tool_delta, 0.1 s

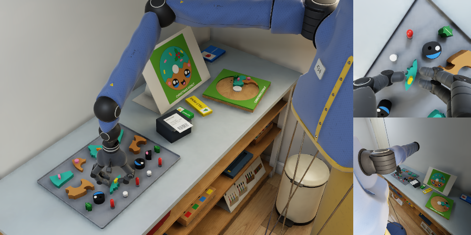R -231 1231 1128, -3 100 0, -100 -3 7, 29, tips 0 -27 159, 15 25 160, -15 25 160. Camera 1276, 1 63 78, 100 -1 0

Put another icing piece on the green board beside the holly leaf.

R500501502500500500499t500500500i500501500m500500500
